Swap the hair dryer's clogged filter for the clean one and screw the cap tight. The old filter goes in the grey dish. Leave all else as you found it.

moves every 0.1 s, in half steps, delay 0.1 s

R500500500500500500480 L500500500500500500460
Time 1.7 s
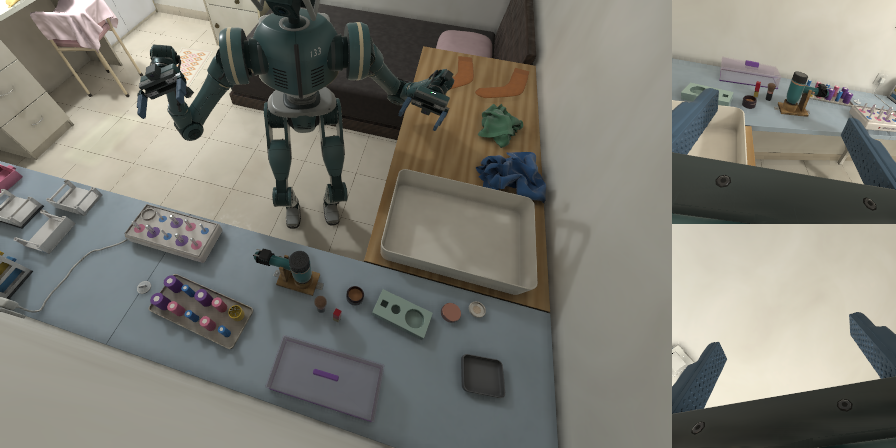C559 R385643423521506402594471518110e361713484 L569673448450507414413496550110e573719547

R501502487504500499500 L491504497502504496460
R508506468512502497500 L477510494504510492460
R521512455522502493500 L462516489507518486460
R538520451529502490500 L450522485510526482460
R559532462531504489500 L443524482508528480460
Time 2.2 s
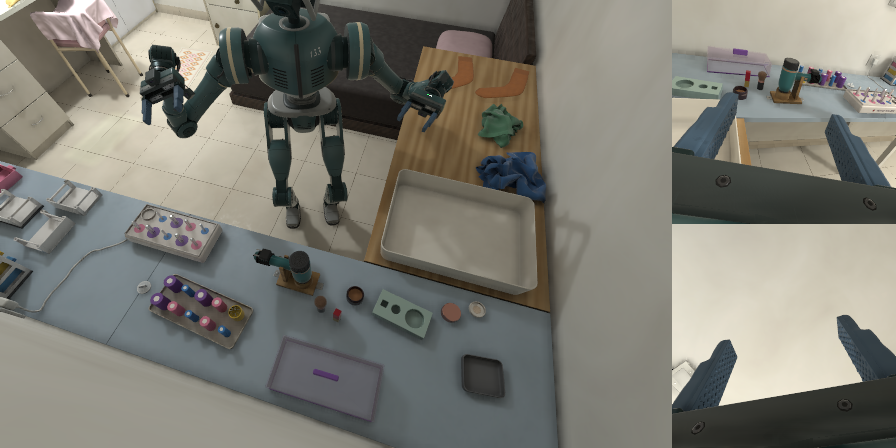C559 R390646414520521404592464512090e356705480 L561676446440517421421501561069e578715544

R574544478531506489500 L444524484508530480460
R585548492534506490500 L445524486509532477461
R590548498534508490500e504442445 L447526485510530479500
R589550501534508490500e507434445 L447526485510530479500
R587550505535510491500e515436440 L449526488510530479500
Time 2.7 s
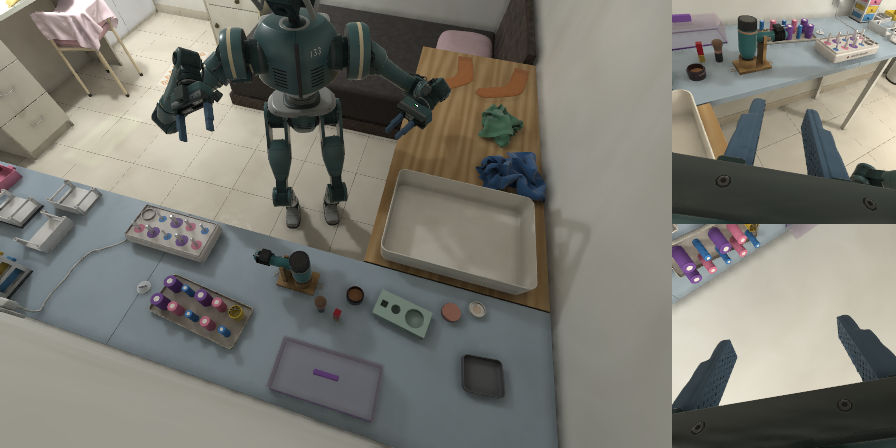C559 R413659411517548414588454493090e355689468 L546683441426536443442509581024e589704535

R583548510533510492500e532440436 L452524489510530479500
R582546516533510492500e539448439 L456524488508530480500
R580546519533512492500e547450440 L456524488508530480500
R574544521532512494500e545454449 L460524490508528480500
R570544523532512494500e547458455 L463524491509528477500e497492423
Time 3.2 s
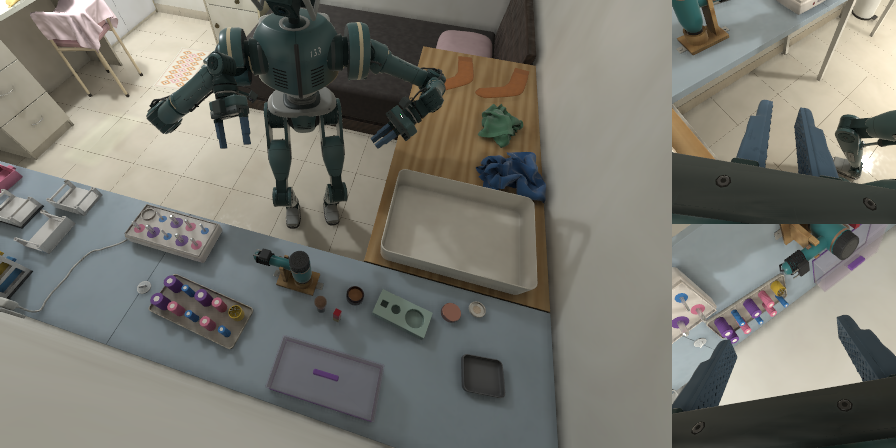C559 R436673416512573433583455466090e365675451 L532691438423558472472510596021e598689520

R571542528533512492500e552464459 L460522490509530477500
R572542529533512492500e552466463 L459524489510530479500
R569542532532512494500e551470469 L462524489510528479500
R568538534533514495500e555468471 L466522491508528480500
R567538537534516497500e556470473 L470520494508526483500
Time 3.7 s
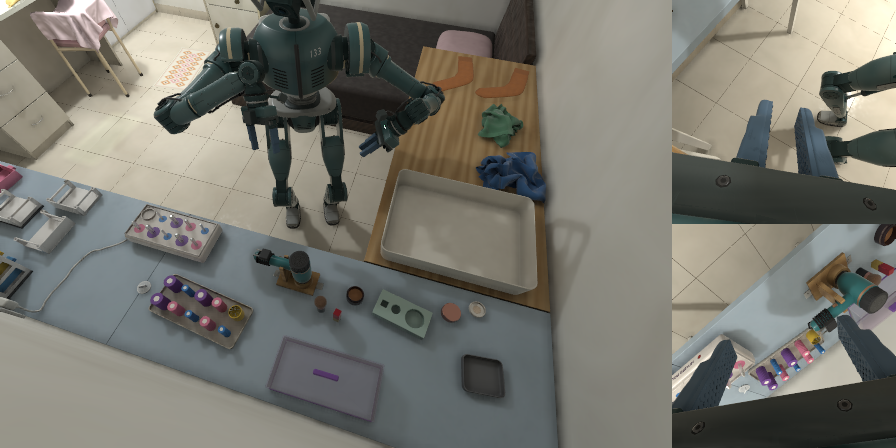C559 R453683424509589455575465445090e381665441 L522697435431572497499504600021e591693496

R565538537532516498500e557470477 L478516495506520487500
R565538537531516499500e556468483 L483510497503514491500e489502476
R566536535531516499500e558466483 L491506497501508494500e490496481
R566538535530518502500e561472487
R562536529528516503500e558472490
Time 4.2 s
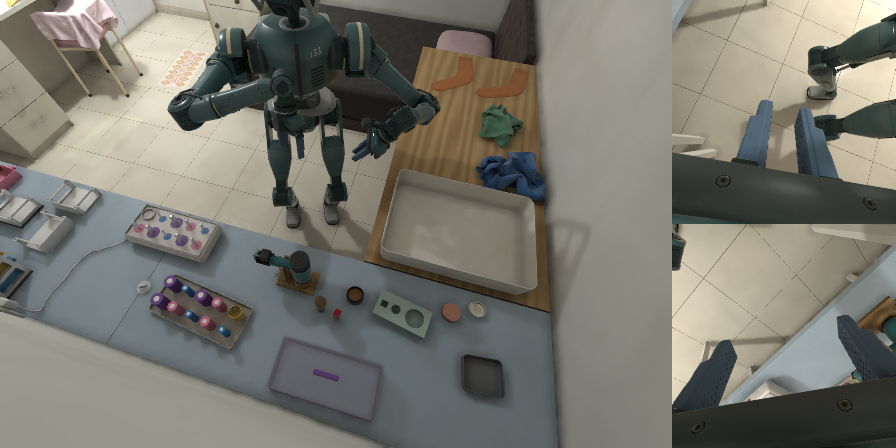C559 R471694434503598483565485425090e397657436 L519699434438578507511500599021e586693488

R556534523525514502500e555490493
R544526516520512501500e544506495
R531520511514508500500
R518512505507504500500
R507506503
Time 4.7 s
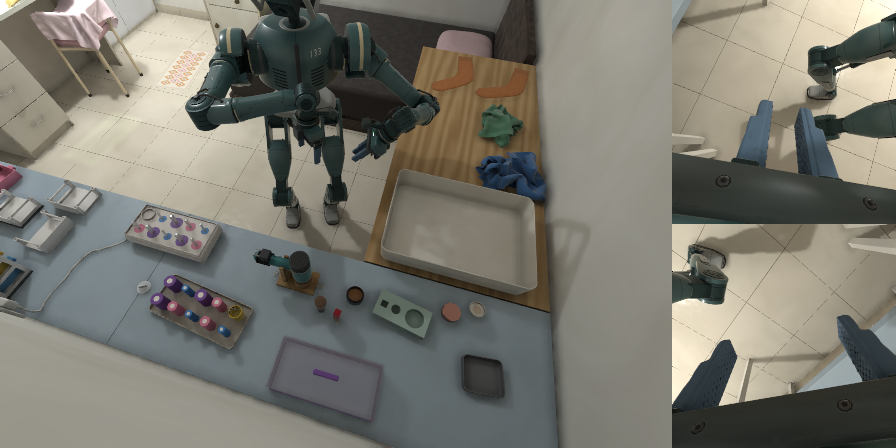C559 R482700438500600500557500418090e408656435 L519699434437578507511500599021e586693488

hold
hold
hold
B502500499
B509501497
B519503494
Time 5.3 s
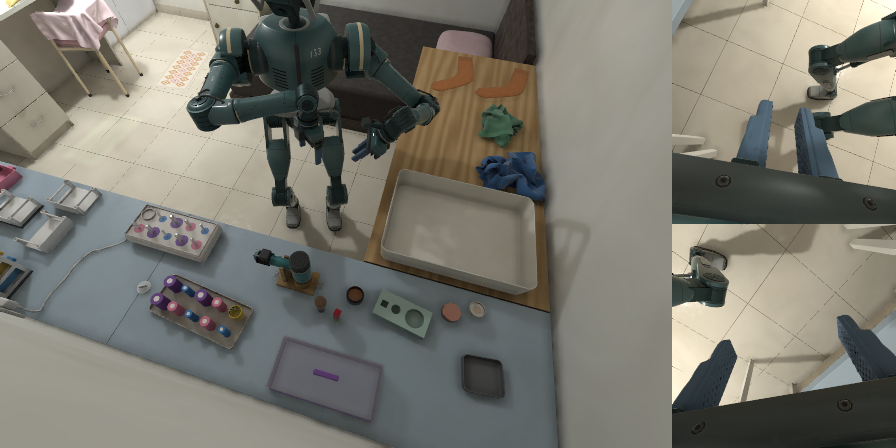C559 R482700437500600499557500418090e408657433 L519699433437578507511501599021e586693486

B529505491
B538506488
B545507485
B552507483
B558508481
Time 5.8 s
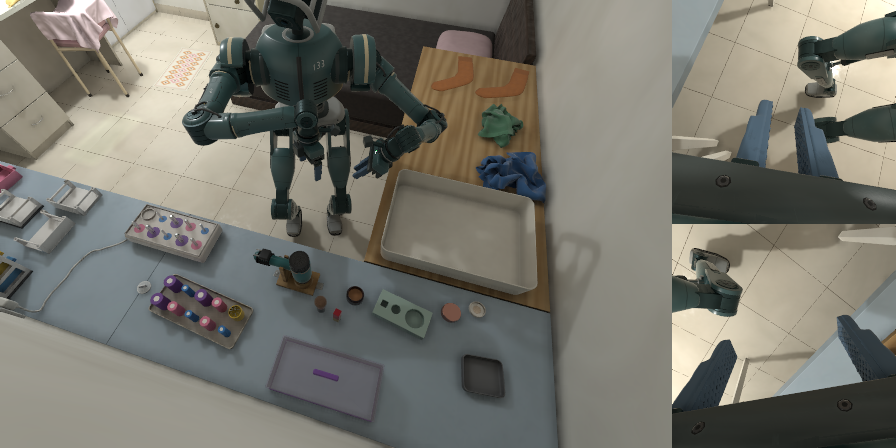C559 R483700415500600499553500415090e408657415 L519699409438578510516500599021e589693458

B563509480
B564509479
B566509478
R500500500 B566509478
B565509479
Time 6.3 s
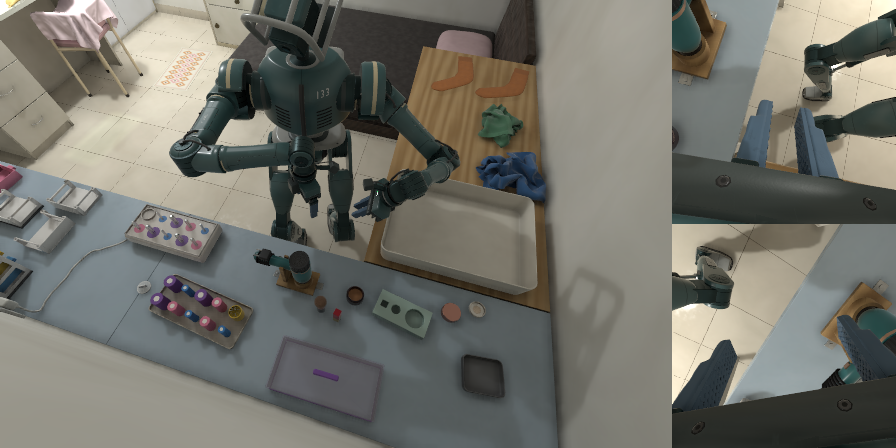C559 R481700378500600500546500411090e407657385 L517699370439578515524500597021e591693414

B562509480
B557508481
B550507483
B543506486
B535505489
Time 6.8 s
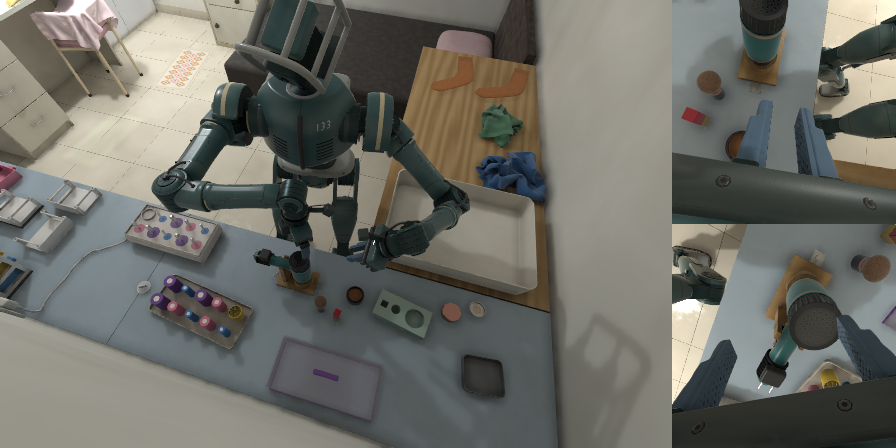C559 R478700348500600500539500408090e404657360 L513699337440578519531500595021e590693376

B526504492
B517503494
hold
hold
hold
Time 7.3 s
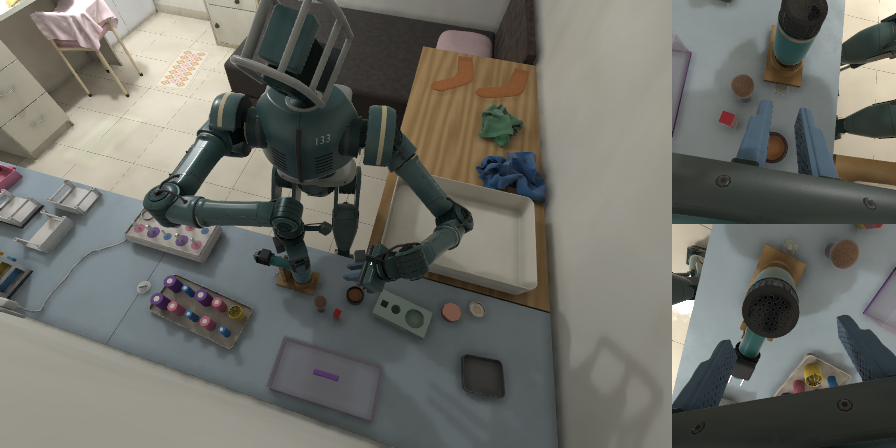C559 R476700341500600500538500407090e403657353 L511699329440578520532500595021e589693366

hold
hold
hold
hold
R504520507500500500488
R506540513
